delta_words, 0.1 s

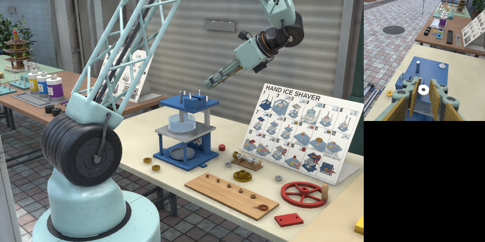R 105 356 1374, -66 60 45, 57 1 82, 23. Base. Camera 686, -1 35 94, 100 3 0

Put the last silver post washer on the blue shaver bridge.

R left 12 up 9 away 42 tipaway 1 ccw 3 tipleft 1 close 6 B500500500
